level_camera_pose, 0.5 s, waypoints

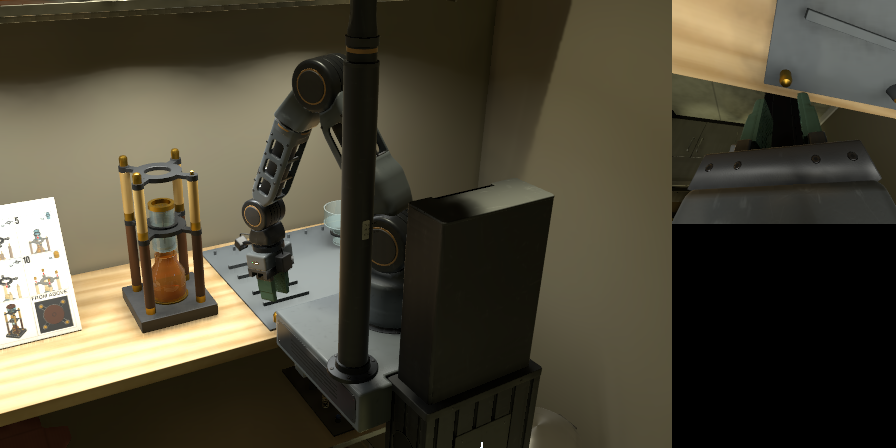R -124 794 1396, 11 99 -8, 56 0 83, 33. Base. Camera 880, 1 41 91, 100 -2 0
R469699599511599492556500583033 B500500500

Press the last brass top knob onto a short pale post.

R471707599511599493557500582033
